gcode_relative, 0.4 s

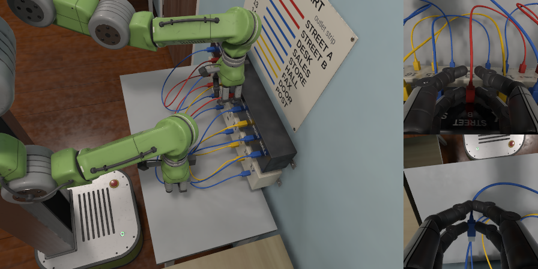R 353 -202 137, -1 0 -100, 9 100 0, 0, tips 18 -2 146, 18 7 146, -18 12 146, -18 -11 145. L 556 -12 235, 1 0 -100, 1 100 0, 9, tips 19 12 146, 18 -13 147, -18 -14 147, -18 14 147. Base. Camera 257 -530 925, 23 49 -84, 95 -29 10

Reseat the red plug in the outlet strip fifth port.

T2 G91 G1 X0.0 Y0.0 Z0.0 A0.0 B0.0 C0.0 S0.2
T2 M100 (thumb) 0.0 -5.6 0.1
T2 M100 (index) 0.0 5.2 0.1
T2 M100 (middle) 0.0 -3.5 -0.7
T2 M100 (ring) 0.0 3.3 0.1
